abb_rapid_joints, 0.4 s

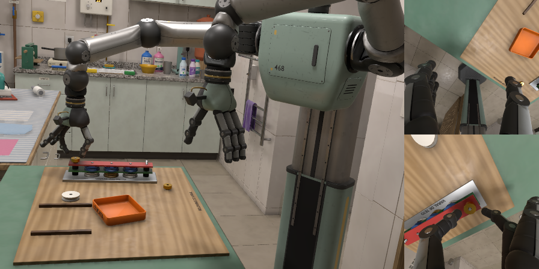R joints 88 57 -105 67 -74 5 162, 565 -508 100, 0 -1 -100, 49 -87 1, 37, tips 0 -28 145, 23 101 131, 0 27 147, -23 97 134. L joints 118 15 -118 95 -68 25 -102, 541 63 263, 0 0 -100, 0 -100 0, 126, tips 0 76 145, 23 -74 147, 0 -74 147, -23 -74 147. Torso joints 866. Base. Camera 1247 709 527, -70 -67 -24, -71 70 9
T_ROB_R: MoveAbsJ [88.1,56.7,-104.8,66.6,-74.3,4.9,161.6], vmax, fine, tool0;
T_ROB_R: g_MoveTo 37.3;
T_ROB_R: Set_thumb [0.0,-28.4,145.2];
T_ROB_R: Set_index [23.0,100.9,130.8];
T_ROB_R: Set_middle [0.0,26.6,147.0];
T_ROB_R: Set_ring [-23.0,97.2,133.8];
T_ROB_L: MoveAbsJ [118.2,14.8,-117.6,94.9,-67.9,25.2,-101.6], vmax, fine, tool0;
T_ROB_L: g_MoveTo 126.1;
T_ROB_L: Set_thumb [0.0,75.7,144.9];
T_ROB_L: Set_index [23.0,-74.1,146.5];
T_ROB_L: Set_middle [0.0,-74.1,146.5];
T_ROB_L: Set_ring [-23.0,-74.1,146.5];
Set_torso [866.0];
Set_base [0.0,0.0,0.0];

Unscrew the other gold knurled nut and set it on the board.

T_ROB_R: MoveAbsJ [85.7,57.0,-103.7,67.0,-72.6,3.9,167.0], vmax, fine, tool0;
T_ROB_R: g_MoveTo 25.5;
T_ROB_R: Set_thumb [0.0,-22.4,145.2];
T_ROB_R: Set_index [23.0,103.1,128.6];
T_ROB_R: Set_middle [0.0,20.6,147.0];
T_ROB_R: Set_ring [-23.0,101.9,129.2];
T_ROB_L: MoveAbsJ [118.1,14.8,-117.6,94.8,-67.9,25.2,-101.6], vmax, fine, tool0;
Set_base [0.0,0.1,0.0];
